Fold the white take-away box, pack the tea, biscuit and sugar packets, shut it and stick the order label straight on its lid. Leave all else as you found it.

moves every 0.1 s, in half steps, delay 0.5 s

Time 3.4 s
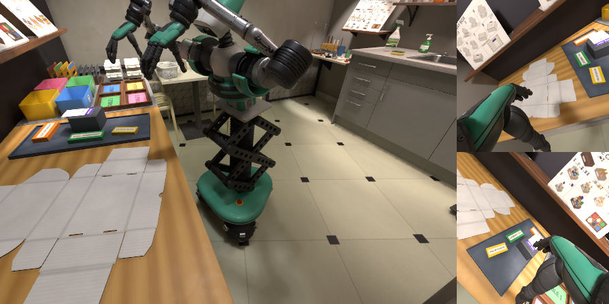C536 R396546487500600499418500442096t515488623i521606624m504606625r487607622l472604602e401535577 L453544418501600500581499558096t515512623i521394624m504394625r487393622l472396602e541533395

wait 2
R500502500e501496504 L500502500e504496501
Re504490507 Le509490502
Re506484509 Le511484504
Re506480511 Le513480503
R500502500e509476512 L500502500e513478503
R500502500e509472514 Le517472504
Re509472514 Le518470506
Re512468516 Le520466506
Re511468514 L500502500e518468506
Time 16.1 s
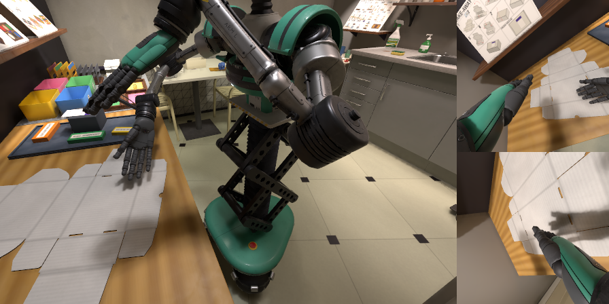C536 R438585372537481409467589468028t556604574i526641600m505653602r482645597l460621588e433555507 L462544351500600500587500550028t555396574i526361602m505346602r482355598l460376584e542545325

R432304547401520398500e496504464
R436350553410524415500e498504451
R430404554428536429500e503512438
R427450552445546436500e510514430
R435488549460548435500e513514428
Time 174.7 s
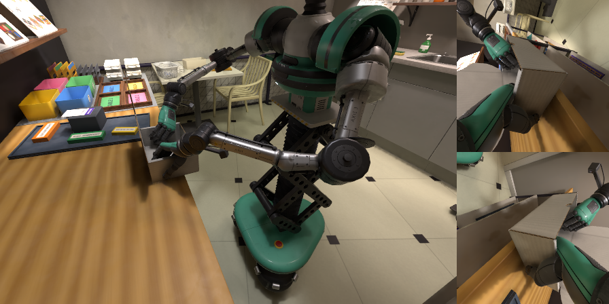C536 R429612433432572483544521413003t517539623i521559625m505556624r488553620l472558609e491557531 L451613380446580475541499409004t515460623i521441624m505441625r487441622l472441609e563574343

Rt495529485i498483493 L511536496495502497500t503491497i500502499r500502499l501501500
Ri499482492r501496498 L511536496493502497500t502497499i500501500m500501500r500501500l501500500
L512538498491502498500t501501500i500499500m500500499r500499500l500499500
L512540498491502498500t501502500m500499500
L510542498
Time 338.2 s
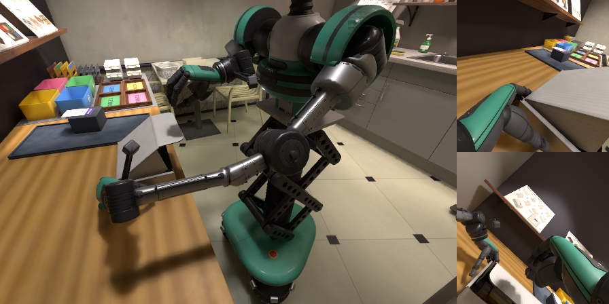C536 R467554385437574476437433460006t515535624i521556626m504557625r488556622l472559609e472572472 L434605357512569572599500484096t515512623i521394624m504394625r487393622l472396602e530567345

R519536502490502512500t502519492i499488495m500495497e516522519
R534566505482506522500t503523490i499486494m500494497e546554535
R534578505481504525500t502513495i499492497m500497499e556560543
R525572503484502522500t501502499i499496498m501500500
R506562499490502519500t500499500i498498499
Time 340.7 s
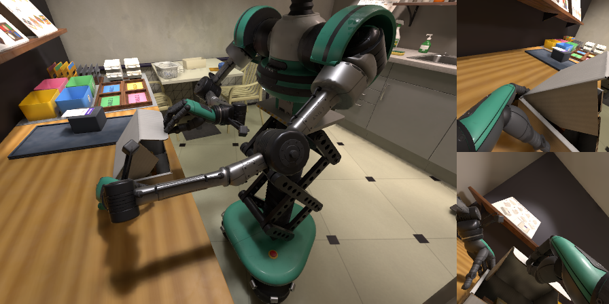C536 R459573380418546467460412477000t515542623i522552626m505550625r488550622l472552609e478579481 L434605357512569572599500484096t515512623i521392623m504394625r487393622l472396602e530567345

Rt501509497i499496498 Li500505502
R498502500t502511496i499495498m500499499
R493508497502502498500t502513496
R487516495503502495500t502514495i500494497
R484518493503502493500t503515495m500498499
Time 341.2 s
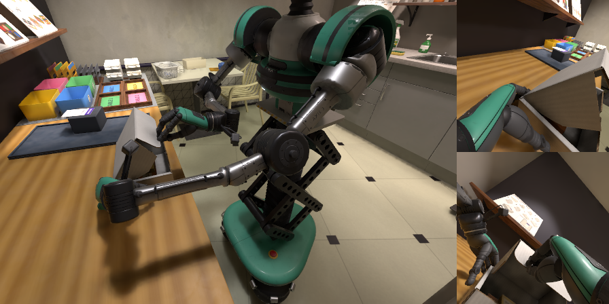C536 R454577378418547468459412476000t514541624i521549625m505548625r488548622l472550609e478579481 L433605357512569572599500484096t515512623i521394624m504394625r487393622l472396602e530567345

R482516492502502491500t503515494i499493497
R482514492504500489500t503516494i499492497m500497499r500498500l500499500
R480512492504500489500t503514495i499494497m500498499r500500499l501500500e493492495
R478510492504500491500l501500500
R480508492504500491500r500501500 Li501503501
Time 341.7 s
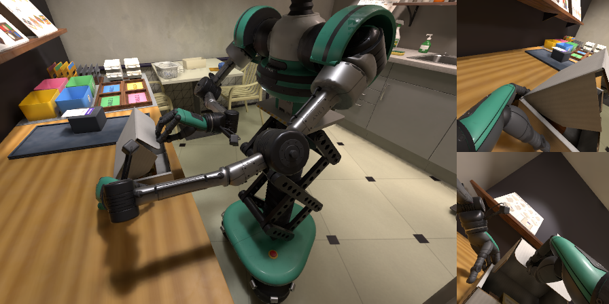C536 R453579377418549469457413476000t514541624i521549625m504548624r487551622l472553609e478579481 L433605357512569572599500484096t515512623i521394624m504394625r487393622l472396602e530567345

R487504495l499500500
Rt503515494l499500500
R498500500t503516494i499494497
Rt503511496i499496498m500499499
Rt502504499i500501500m500501500
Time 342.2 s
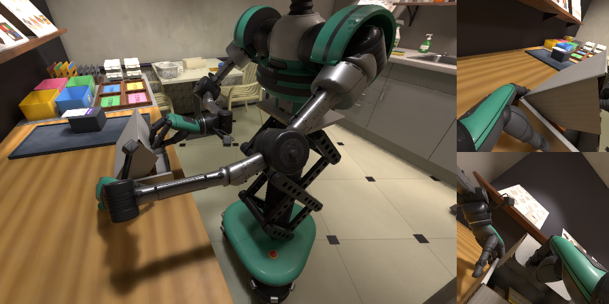C536 R448583375423556471450418474000t514542624i521548625m504549625r487550621l473553609e477578480 L433605357511569572599500484096t515512623i521395624m504394625r487393622l472396602e530567345

Rt501501499i500502500
Ri501502500
hold
R505500503
R520498508 Li500503501
R534494513m500499500
R538486516500498498500
R538480516503498493500
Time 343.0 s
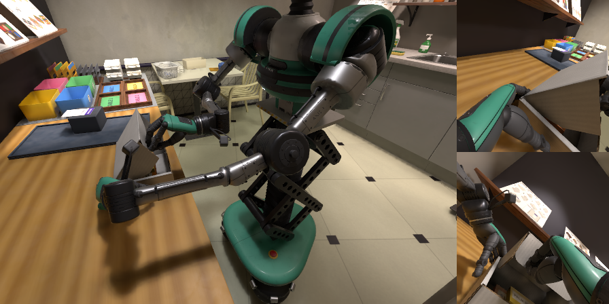C536 R447583375424559471448419473000t513540624i521548625m504550625r487551622l472553609e477578479 L434605357512569572599500484096t515512623i521394624m504394625r487393622l472396602e530567345

R534472513507500486500e499500496
R526464509508500480500e495496485
R513456503509500476500t501505499i500500499m500499500r500498500l500499500
R502452500509502476500t502507498i500497499m500498500r500496500l500496500 Li500503501
R493450497510502478500 Li500504501
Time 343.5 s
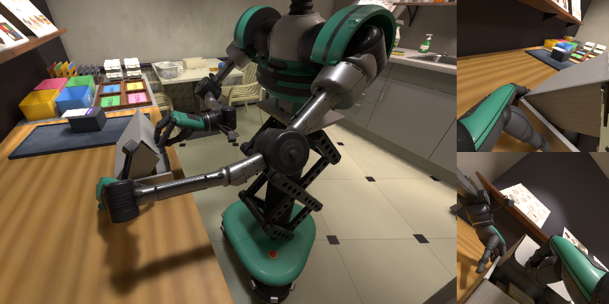C536 R453581378425560471447420472000t513540624i522548625m504549625r487551622l472553609e479579481 L434605357512569572599500484096t515512623i521395624m504394625r487393622l472396602e530567345

R491456496506500482500t502508498i499500500m500500499r500502500l501500500
R493474495i499500499l500503500
R498492498502500498500t502509497i499498499m500499499
Li500500499
Rt502503499i500501500m500499500
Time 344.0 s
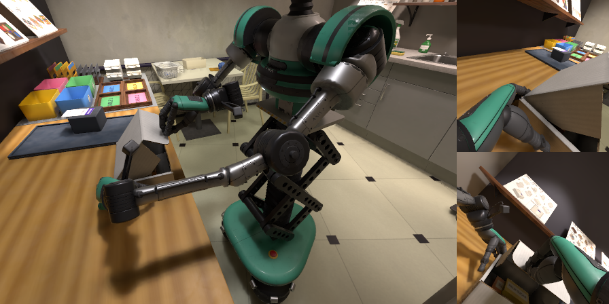C536 R458572379438575476433434467000t513540624i522547625m504548625r487548622l472551609e478578477 L434605357512569572599500484096t515512623i521395625m504394625r487393622l472396602e530567345

Rt502502499 Li499501500
Li499505502
Rt501503499 Li500500501
Li500497500
R498514502499498504500 Li501496499
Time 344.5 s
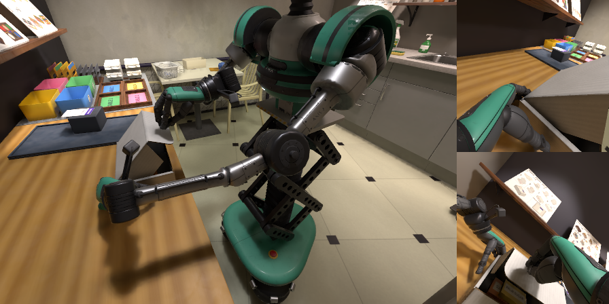C536 R457568379443579478429439465000t513541624i521548625m504549625r487551622l472553609e477577474 L434605357512569572599500484096t515512623i521398625m504394625r487393622l472396602e530567345

R498536502496498509500e502504528
R501544504494498511500
R505540503496498511500
R505536503496500511500i501502500
R504536501495500513500
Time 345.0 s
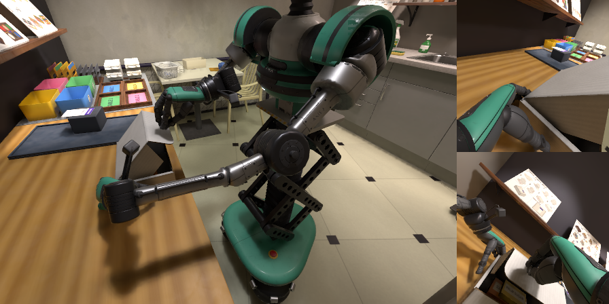C536 R457568379442579478429439465000t513540624i521548625m504549625r487551622l472553609e477577474 L434605357512569572599500484096t515512623i521396625m504394625r487393622l472396602e530567345

R500534500492500518500
R493534497490500521500
R491534496492500520500
R489534496492498520500t502512496i499497498m501498499 Li500498499
R491524498495498513500t504526488i499490495m501495497
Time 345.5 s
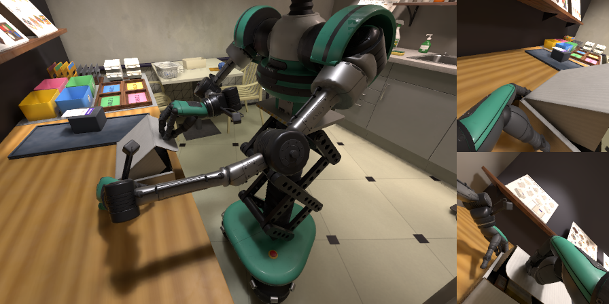C536 R457578379435572474436430467000t513540624i522548625m504549625r487551622l472553609e478579480 L434605357512569572599500484096t515512623i521396625m504394625r487393622l472396602e530567345

Rt505529486i498489494m501494496
Rt505528486i497490494
R496502499t505527486i496492495m500493496
Rt506527486i498490494
Rt507528485i497489493m501492496
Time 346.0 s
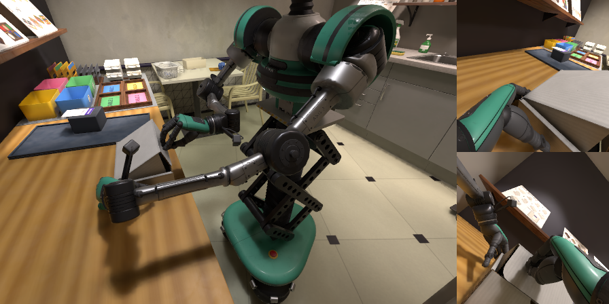C536 R455586379424557469450418472000t513541624i522546624m504549625r487551622l472553609e481581483 L434605357512569572599500484096t515512623i521394624m504394625r487393622l472396602e530567345

R494498499500502502500t506522488i499491495m501493497
R489496496499502504500t505513493i501495497m501495498e491494494
R487496495t503505497i502499500m500497499 Li501498499
R485498495498500502500t503496501i504505503m500499501
R489504496498500502500i502505502m500500501
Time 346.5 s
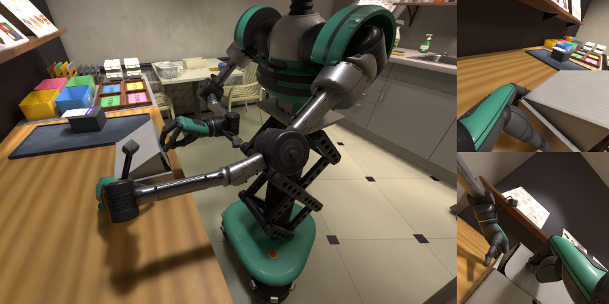C536 R455586378423556469451417473000t511547622i520545624m503550624r487551622l472553609e481581483 L434605357512569572599500484096t515512623i521395624m504394625r487393622l472396602e530567345

R493510497
R500514500t501498500
R502518502i501502501m499501501 Li502499500
R505522503
R507520503
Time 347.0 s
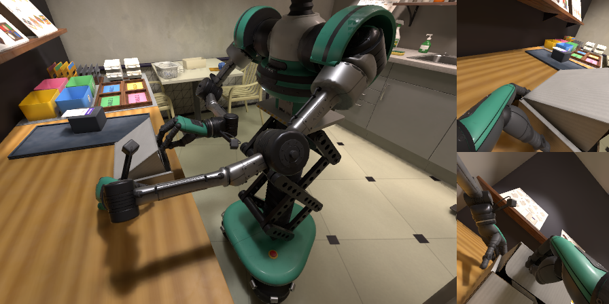C536 R453585378421553469453416474000t512545621i522547624m503550625r487551622l472553609e480580482 L433605357511569572599500484096t515512623i520394624m504394625r487393622l472396602e530567345

R507518503
R505516503t501508497i499496499m501498499
R502512502t503521490i498489495m501494497 Li501501500
Rt505530483i498484492m501491495 Li500502500
Rt503520490i498490495m501494497
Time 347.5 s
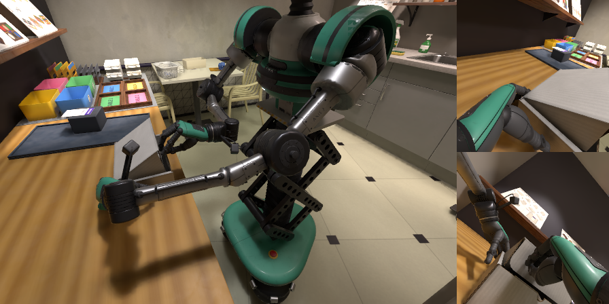C536 R454590378421553469454415474000t513543622i523550625m502551626r487551622l472553609e481581483 L434605357512569572599500484096t515512623i522393624m504394625r487393622l472396602e530567345

Rt502508496i501496498m502497498 Li500502501
Rt501499500i503501501m502498499 Li500503502
R502502502500498500500t498488504i500507503m501501501
R505506503500496500500t498489504
R507508503500496500500
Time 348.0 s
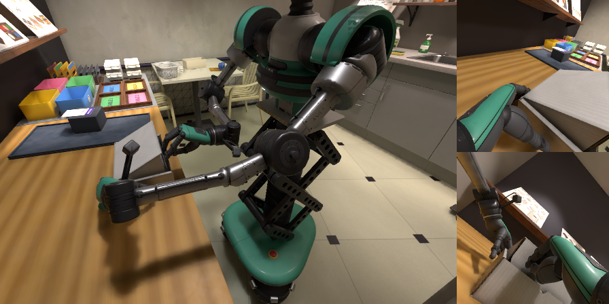C536 R455593379421553469453415474000t512551619i520546624m501550625r487551622l472553609e482582483 L434605357512569572599500484096t515512623i522393623m504394625r487393622l472396602e530567345

R509504504t498491503i501503501m500501500
R512488508504500491500t497490503i501504501m500502500r500501500l500501500
R515468511508500480500t497488503i502509502m500504500r500502500l500502500e493492508
R509450512512500471500t497483504m499509501r500506500l500506500e486488503
R496442509515502466500t496484504i503513503m499507501r500504500l500504500e483486496
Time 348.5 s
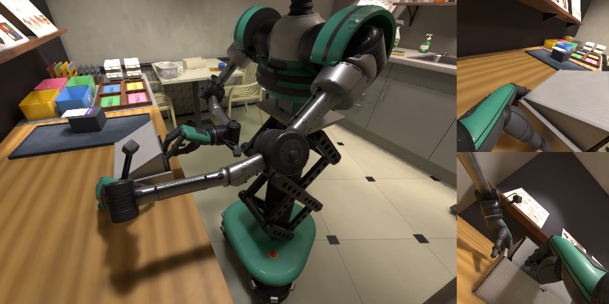C536 R456593379422553467454415473000t514551618i524548625m503550626r487551622l472553609e482582484 L433605357512569572599500484096t515512623i521394624m504394625r487393622l472396602e530567345

R485442505517500464500t496481503i503514503m499509501r500506500l500506500e483486487 Li499499500
R480446504515500464500t500494501i501509502m501503500r500502500l500503500e481484479
R472458502514500462500t501496501i500510502m501504500r500505500l500505500e480482476 Li500498499
R461470498516500462500t502499502i499505500m501502500r500502500l500502500
R451478498517500464500t502498502i498504499m501503500r500504500l500504500
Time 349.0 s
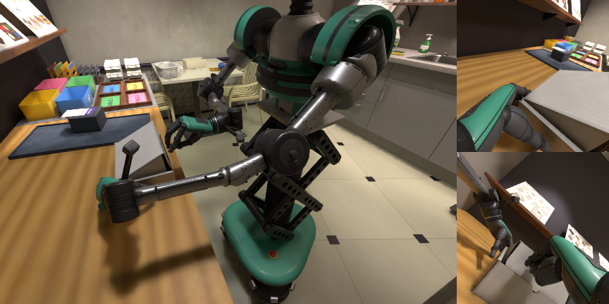C536 R459587382431567471441426468000t512544619i524551626m503554625r487555622l472557609e481581485 L434605357512569572599500484096t515512623i521396625m504394625r487393622l472396602e530567345

R448486497515500464500t502499501
R463490498511500473500i498501499
Ri499500499
R498498500t501500501i499499499
hold
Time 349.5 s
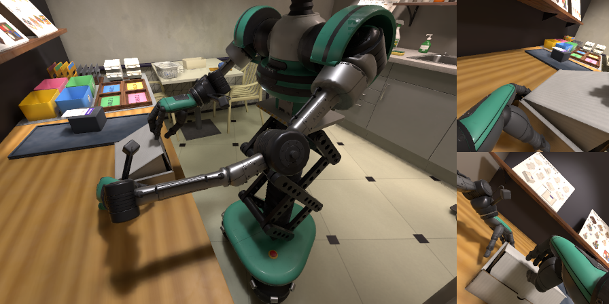C536 R452577382458589482421454459015t512531623i525562628m503561626r487560622l472562609e476577480 L434605357512569572599500484096t515512623i521394624m504394625r487393622l472396602e530567345

Rt501501501
R491506498502500498500t501501500i499499499
R478514494503500493500t501501500
R474520493504498491500
R476520495504498491500
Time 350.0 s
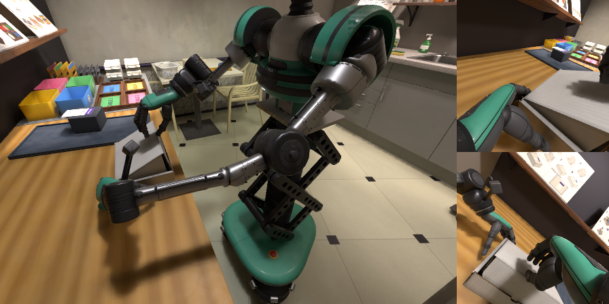C536 R446575382472595488415469456017t514530624i522563626m504563626r487563622l472565609e473574476 L434605357512569572599500484096t515512623i521394624m504394625r487393622l472396602e530567345

R487518499502498491500
R499518504503500493500
R504520507503500495500
R506518507503500495500
R503514505501500496500t500498501
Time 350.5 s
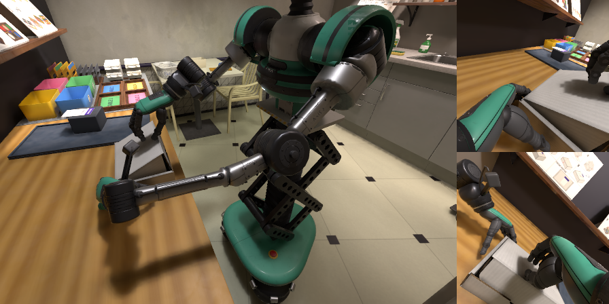C536 R442579381476597490414475455015t515532624i521562625m504563626r487563622l472565609e473574476 L434605357512569572599500484096t515512623i521394624m504394625r487393622l472396602e530567345

hold
hold
hold
R503510503503500495500t499498500
R503520505504500491500
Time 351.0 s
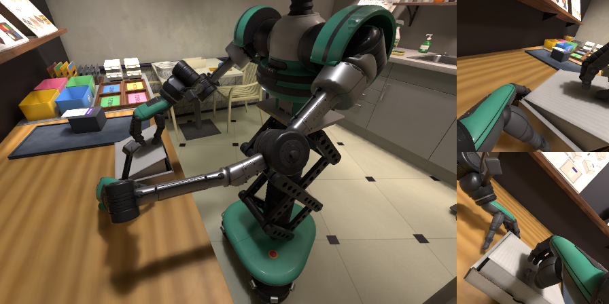C536 R442583382482598492413481454014t515533624i521562625m504563626r487563622l472565609e474574476 L434605357512569572599500484096t515512623i521394624m504394625r487393622l472396602e530567345

R504526507504500489500e499500506
R502526508504500491500
R500528508504500491500
R502528508504500489500
R501522506504500491500
R500518502503500493500
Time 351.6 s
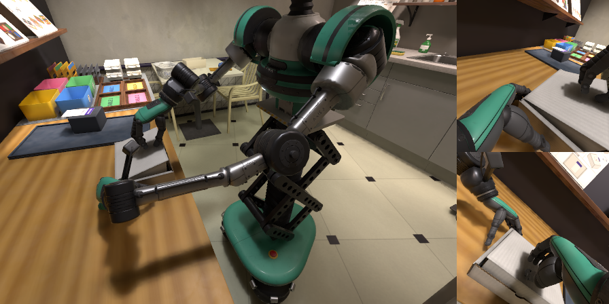C536 R443586383486599494412485454015t515532624i521562625m504563626r487563622l472565609e475575477 L434605357512569572599500484096t515512623i521394624m504394625r487393622l472396602e530567345

R500516500
R500514500502500498500
R500508502
hold
Rm500499500
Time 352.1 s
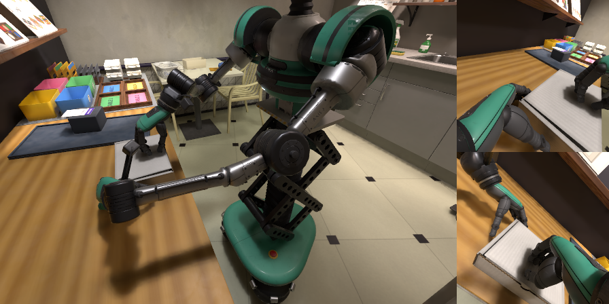C536 R443593385495600497412494454016t515531624i521562625m504563626r487563622l472565609e475576478 L434605357512569572599500484096t515512623i521394624m504394625r487393622l472396602e530567345

Rt500498501
hold
Ri500501501
R500504500 L498500498500498500500
R502492502500500502500 L491498494500490500500
R505476503499500504500i500501500 L485496489500484500500
R507464503t500500499 L490496490500488500500
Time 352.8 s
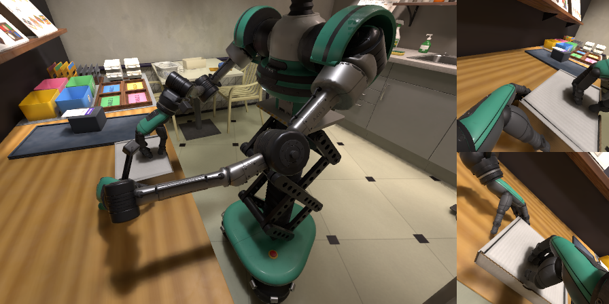C536 R443595385497600498411496454015t515532624i521562625m504562626r487563622l472565609e475576478 L434605357512569572599500484096t515512623i521394624m504394625r487393622l472396602e530567345

R507464503499500504500
R507476503t500501500
Rt500501500
hold
hold
R490466529498500500500t500498500i500502500m500503500r500502500l500502500 L504476481t500498500i500503501m500501500r500503500l500502501
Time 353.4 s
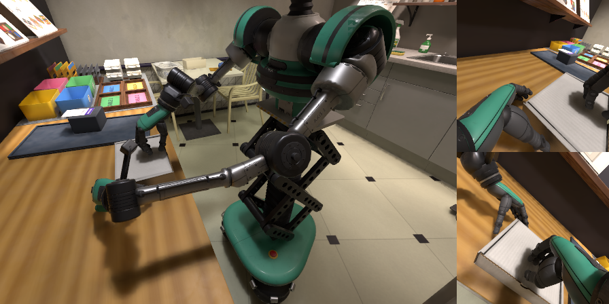C536 R444591385495600498411495454017t515530625i521562626m504562626r487563622l472565609e475576478 L431604355506569572600500492096t515512623i521394624m504394625r487393622l472396602e531568345

R476436558498496500500 L510454459t500493502i500509502m500502500r500506500l500503502
R453436575494488501500t500498500i500502500r500502500l500502500 L514442450500498502500t500496501i500504501m500505500
R428456577490480502500t500498500r500502500 L517446454t500490502i500505501m500502500r500505500l500504502
R408472577485474505500i500501500m500501500l500501500e500474604 L526454460502500500500t500482503i500508502m500504501
R398480577483470506500i500501500 L536462468t500497500i500504500m500504500r500503500
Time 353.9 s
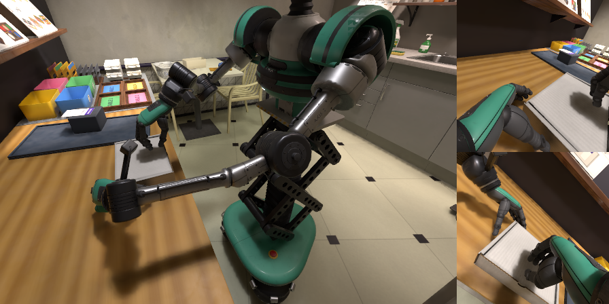C536 R445588386494600498412493454016t515531624i521562626m504562626r487563622l473565609e474575477 L431604355506569572600500492096t515512623i521394624m504394625r487393622l472396602e531568345

R396482577483468506500 L554478482m500505500r500503500
R396482577483468506500i500501500m500501500l500501500 L571490497t500506498i500499499m500504500r500504500l500502501
R395484575481470508500 L588500508t500501499i500502500m500505500r500504500l500504502
R395486575481470508500t500499500r500501500 L593506515t500498500i500504500m500505500r500504500l500506503e599544485
R395492575483470506500 L596510518500502500500t500496500m500505500r500504500l500501501
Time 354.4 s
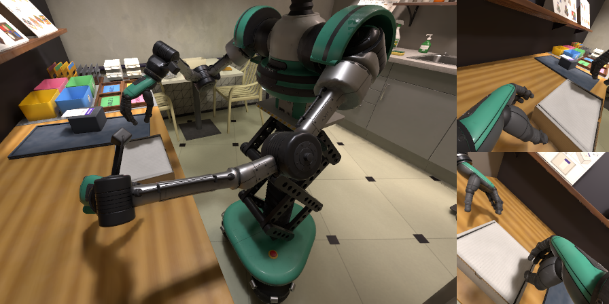C536 R428575405492599488420486441021t515528624i521565626m504565626r487566622l473568609e472570496 L436591343505568573600500493079t515496626i521405627m504399626r488401622l472402605e533565339

R397496575483470506500 L594512519496504501500i500503500m500505500r500504500l501504501
R400502570483470506500 L588514520491508504500t500497500i500503500m500504500r500504500
R408508567485472507500 L583516523485514505500t500497500i500504500m500504500r500504500l500503501
R440506543489480506500 L579520526475520509500t500497500m500503500
R475504518 L580524528468526511500t500497500i500503500m500503500r500503500l499500500
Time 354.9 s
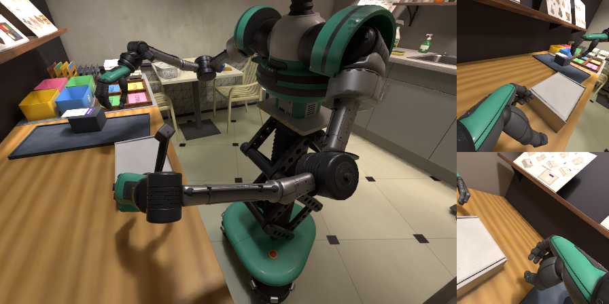C536 R400571424492595471441471424023t515528624i521566626m504566626r487567622l473568609e474563512 L457590344505569573600501493078t515500625i521408626m504407625r488407622l472406608e553575334

L580530532460530515500t500497500
L579532534455534518500t500497500r500503500l500500499
L578534539453536518500t501486499i500507499m500504499
L577534537450538517500t500498500i500503500m500503500r500502500l499498499
L577536537450536517500t500497500i500502500m500503500l499498499
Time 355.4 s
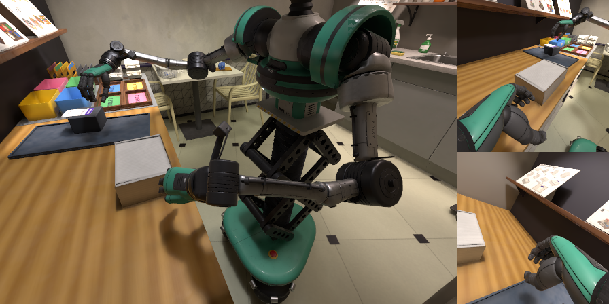C536 R379571439496590457461459418024t515527624i521566626m504566626r487567622l473568609e466557504 L479595349507579560598505482067t515495625i521413626m504413625r488412622l473413610e576579333

L577534537452536516500t499504500i500499500m500500501l499497499
L554522525468526511500t500502500
L522508510i500499500
L502502502498502500500m500500499
hold
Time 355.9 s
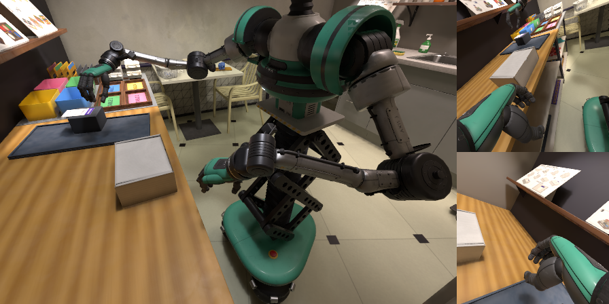C536 R379571439495590458461459418024t515527624i521566626m504566626r487567622l473568609e466557503 L500604357505598520587505450054t515487625i521418625m504417625r488416622l473417611e597575333

hold
hold
hold
hold
R502498500
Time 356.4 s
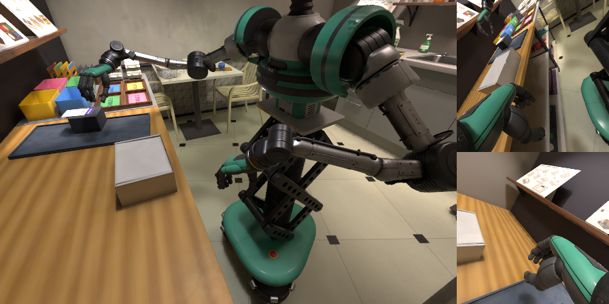C536 R379571439495590458461459418024t515527624i521566626m504566626r487567622l473568609e466557503 L509608360500600500578500438057t515489625i521417625m504417625r488416622l473417611e609570333

hold
L502500500
hold
hold
hold
B499497503
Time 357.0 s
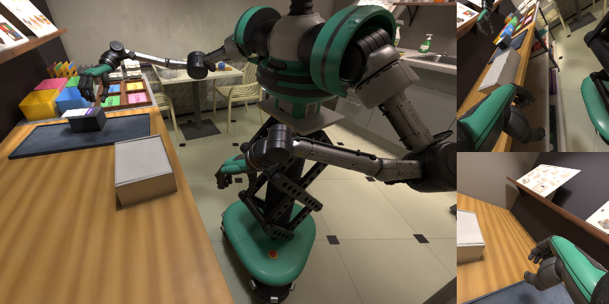C536 R379571439495590458461459418024t515527624i521566626m504566626r487567622l473568609e466557503 L509608360500600500578500438057t515489625i521417625m504417625r488416622l473417611e609570333

B498491508
B496485514
B495480518
R499500506 B494475523
B493471527
B491466532
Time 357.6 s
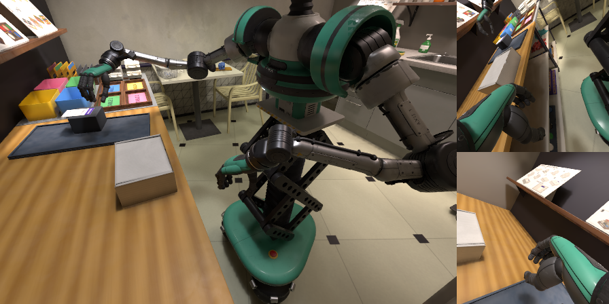C536 R379571439495590458461459417024t515527624i521566626m504566626r487567622l473568609e466557503 L509608360500600500579500438057t515489625i521417625m504417625r488416622l473417611e609570334

B491462536
B490458539
L498498502 B489454542
B488451545
B489448548
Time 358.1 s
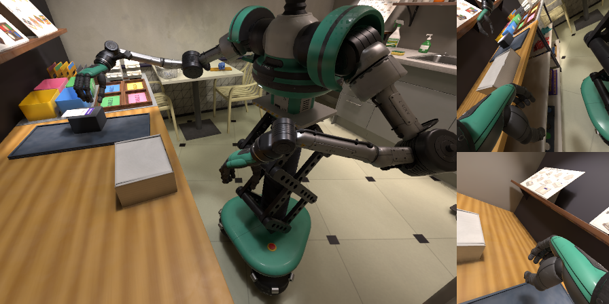C536 R377571437498590457467459415024t515527624i521566626m504566626r487567622l473568609e458557508 L512608368500600500583500444057t515489625i521417625m504417625r488416622l473417611e614570349

B488446549
B488445551
B487445552
B487444552
B487444551
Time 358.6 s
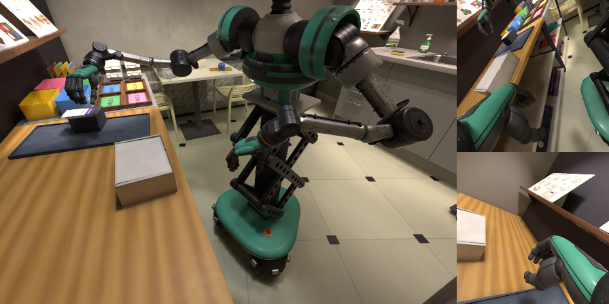C536 R372571433504590458480459411024t515527624i521566626m504566626r487567622l473568609e443557515 L517608384500600500590500457057t515489625i521417625m504417625r488416622l473417611e620570380

B488444551
B488446550
B488448548
B488450546
B489452544
